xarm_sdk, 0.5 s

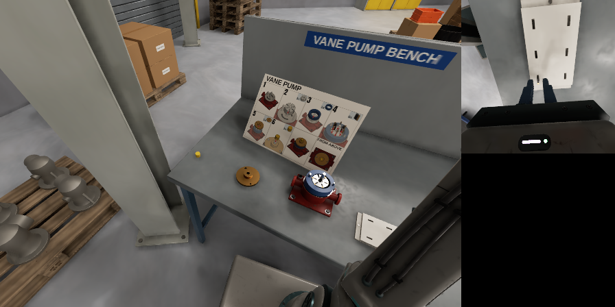R 337 -277 910, 0 0 -100, 99 -16 0, 19. Base. Camera -1 176 1516, 64 22 -74, 32 -95 0
arm.set_servo_cartesian([337.2, -277.2, 909.6, -179.7, -0.2, 80.8])
arm.set_gripper_position(145)
base.move(0.0, 0.0, 0.0)

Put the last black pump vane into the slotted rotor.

arm.set_servo_cartesian([336.9, -276.8, 895.7, -179.7, -0.2, 80.3])
arm.set_gripper_position(0)
base.move(0.1, 0.0, 0.0)
